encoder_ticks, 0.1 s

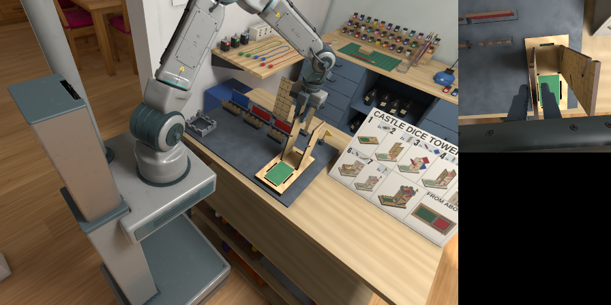R joints -14 33 -44 103 27 55 -46, 533 -153 219, 0 0 -100, 9 -100 0, 18. Torso joints 560. Base. Camera -187 -489 754, 52 48 -71, 73 -67 9
1883,2422,1553,3218,2358,2679,1530,18,560,0,0,2048

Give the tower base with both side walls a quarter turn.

1873,2407,1539,3204,2343,2706,1558,58,560,0,0,2048
